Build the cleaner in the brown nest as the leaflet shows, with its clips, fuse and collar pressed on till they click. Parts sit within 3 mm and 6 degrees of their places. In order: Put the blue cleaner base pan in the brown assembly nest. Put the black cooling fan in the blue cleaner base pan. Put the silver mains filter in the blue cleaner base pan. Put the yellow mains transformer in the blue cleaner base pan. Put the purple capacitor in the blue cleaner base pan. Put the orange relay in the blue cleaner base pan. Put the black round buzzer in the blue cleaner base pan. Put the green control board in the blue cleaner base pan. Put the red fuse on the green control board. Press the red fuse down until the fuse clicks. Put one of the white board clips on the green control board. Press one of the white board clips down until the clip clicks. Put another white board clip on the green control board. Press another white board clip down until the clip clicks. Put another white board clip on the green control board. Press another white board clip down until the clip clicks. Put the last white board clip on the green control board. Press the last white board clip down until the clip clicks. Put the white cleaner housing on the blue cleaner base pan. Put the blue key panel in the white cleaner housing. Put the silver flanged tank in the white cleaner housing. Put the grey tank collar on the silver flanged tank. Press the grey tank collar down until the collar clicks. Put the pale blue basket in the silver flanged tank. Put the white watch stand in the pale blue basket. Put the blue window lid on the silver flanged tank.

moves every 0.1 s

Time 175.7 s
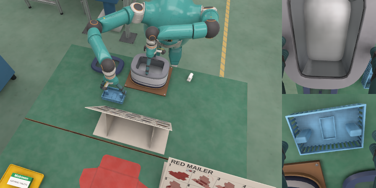C559 R456758410500600500406500535126t500425645i512574647m488574647e429701480 L512738445499600499473499404126t500576646i512426646m488426647e586676451

L501512503
L500511501
L500513500t500499500
L500514500
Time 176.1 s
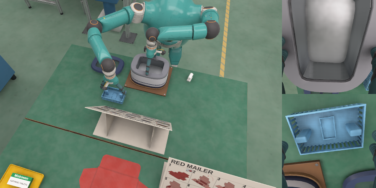C559 R456758410500600500406500535126t500425645i512574647m488574647e429701480 L512740446499600500473499404126t500576645i512425646m488425646e586677450

Lt500498500i500501501
hold
hold
R500505499t500507500i500493500m500493500 L501506501t500497501i500502501
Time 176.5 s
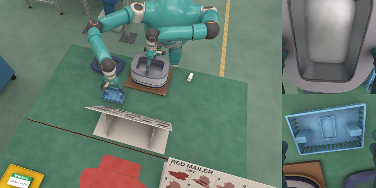C559 R456758410500600500406500535126t500425645i512573647m488573647e429701480 L512740446499600500473500404126t500577644i512425646m488425646e586677450

R500509499t500513500i500488500m500488500 L501499500m500502501
R500510499t500512500i500489500m500488500 L500495500
R500509499t500503501i500501500m500501500 L500492500t500497502
R500507500t500501502i500499501m500500501 L500487500t500499501m500499500
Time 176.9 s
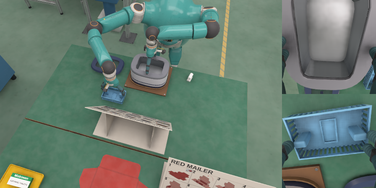C559 R456762409500600500406500535113t500435646i512566647m488564647e429702479 L512738446500600500473499404126t500574646i512427647m488427647e586676451

R499506500t500503502i500496502m500500501 L500486499t500501500i500499500m500499500
R500503500t500506501i500494501m500495501 L500491500
Rt500507501i500494501m500495501
Rt500508501i500493501m500495501 L500499500
